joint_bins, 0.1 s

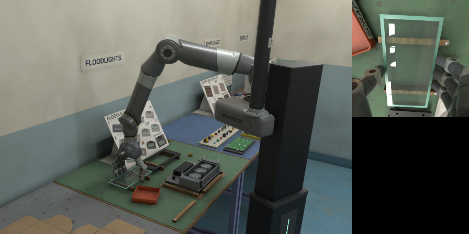R joints -50 71 -12 87 22 28 -11, 482 370 40, -1 0 -100, 92 40 -1, 101, tips 0 -65 175, 30 59 178, 0 59 178, -30 59 178. Torso joints 989. Base. Camera -852 1114 830, 76 -57 -31, -59 -81 4

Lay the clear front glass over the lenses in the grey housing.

127 125 127 131 130 128 131 143 128 128 128 128 128 128 128 128 128 128 128 128 128 128 128 128
